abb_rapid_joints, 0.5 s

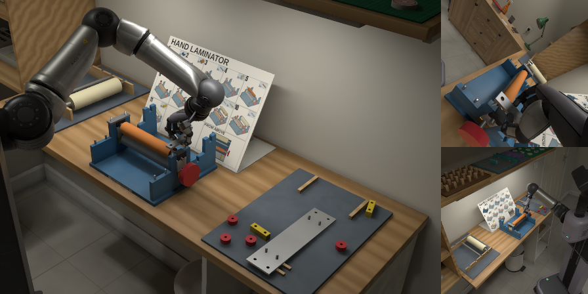R joints 131 35 -83 98 -107 92 23, 196 -515 1004, 0 0 -100, 86 52 0, 8, tips 14 24 90, 15 53 91, 5 36 54, -8 31 50. Torso joints 816. Base. Camera -1004 -232 1779, 80 -27 -54, -30 -95 2
MoveAbsJ [130.6,35.3,-83.3,98.2,-106.8,91.5,22.6], vmax, fine, tool0;
g_MoveTo 7.7;
Set_thumb [14.4,24.2,90.4];
Set_index [14.8,52.6,91.5];
Set_middle [5.2,36.4,54.3];
Set_ring [-8.0,31.0,50.3];
Set_torso [815.8];
Set_base [0.0,0.0,0.0];

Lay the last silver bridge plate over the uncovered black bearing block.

MoveAbsJ [129.8,35.8,-82.2,97.7,-106.5,90.5,22.8], vmax, fine, tool0;
g_MoveTo 0.0;
Set_thumb [15.3,29.9,87.8];
Set_index [16.0,45.8,88.5];
Set_middle [5.2,36.4,54.8];
Set_ring [-8.1,31.0,50.4];
Set_base [-0.1,-0.1,0.0];
